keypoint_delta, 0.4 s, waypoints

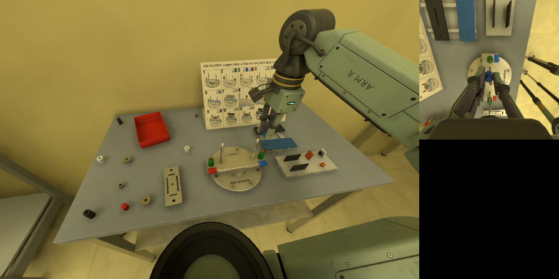R 179 298 333, -1 100 0, 17 0 -99, 16. Base. Head 2 45. Camera 1329, 0 71 70, 100 0 0

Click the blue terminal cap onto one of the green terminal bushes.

R510561497501500495499500504 B500500500
